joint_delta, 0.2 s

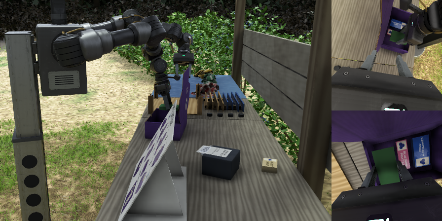R joints 103 -17 -123 74 -65 8 31, 558 36 116, 23 -13 -97, -49 -87 0, 54. L joints 108 9 -141 49 -24 73 -130, 670 127 251, -23 -51 -83, -90 43 -2, 55. Torso joints 788. Base. Camera -17 -1575 562, 32 91 -27, 95 -33 1

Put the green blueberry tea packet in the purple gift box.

R446498493454501468467496 L501498499497500504501500 T498 B500500500
